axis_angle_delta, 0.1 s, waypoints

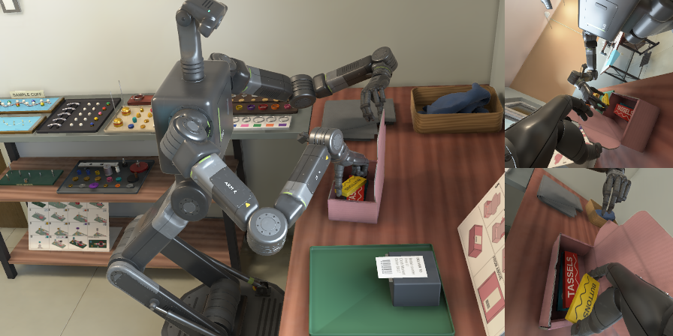R 448 -62 109, 4 -2 -100, 58 81 1, 91, tips 15 -4 124, 23 103 125, 6 101 126, -10 42 56, -22 42 51. L 524 186 193, 18 -60 -78, 51 73 -45, 50, tips 15 -14 124, 24 -80 126, 7 -80 125, -10 -40 66, -21 -39 60. Base. Camera 488 -1522 1083, -18 83 -52, 98 15 -10

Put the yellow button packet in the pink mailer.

right position: 0.0 3.4 -1.4; rotation: 0.41 0.30 0.86 2.3; gripper: 7.7; thumb: 0.0 0.9 0.2; index: 0.0 -0.5 0.2; middle: 0.0 -0.2 0.1; ring: 0.0 0.0 0.0; little: 0.0 0.0 0.0
left position: 0.0 -0.1 0.0; gripper: 5.0; thumb: 0.0 -0.1 0.0; index: 0.0 0.0 0.0; middle: 0.0 0.0 0.0; ring: 0.0 0.0 -0.1; little: 0.0 0.0 0.0
base: 0.0 0.0 0.0
